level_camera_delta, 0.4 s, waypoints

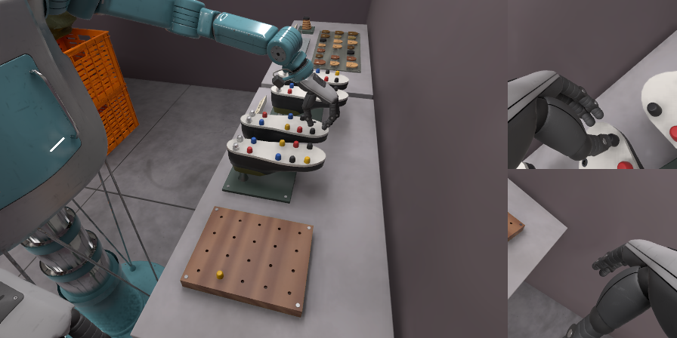R -199 346 96, 0 100 0, 94 0 -34, 96, tips 15 -12 123, 21 106 124, 4 106 125. L 170 445 662, 1 100 0, -97 1 22, 22, tips 15 -28 124, 24 -65 125, 6 -66 126. Base. Camera 586, -1 68 73, 100 1 0

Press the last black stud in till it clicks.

R500500500 L507523501500500500501t500500500i500500500m500499500 B500500500
